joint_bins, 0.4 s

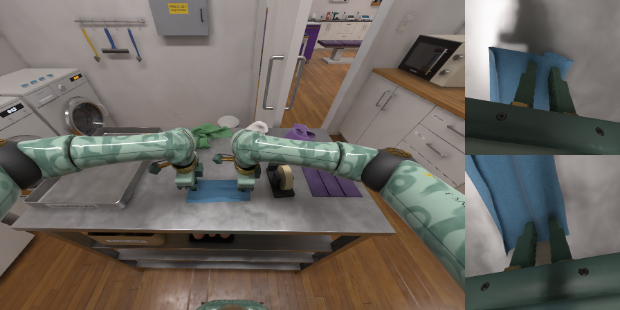R joints 81 19 -86 99 101 -108 24, 471 -38 15, 12 0 -99, 99 -1 12, 17. L joints 89 36 -96 107 102 -95 13, 475 136 15, 11 0 -99, 99 1 11, 17. Torso joints 299. Base. Head 0 45. Camera 162 0 477, 71 0 -71, 0 -100 0

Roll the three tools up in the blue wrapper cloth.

128 128 128 128 128 128 128 34 128 128 128 129 126 128 130 35 128 128 128 128 128 128
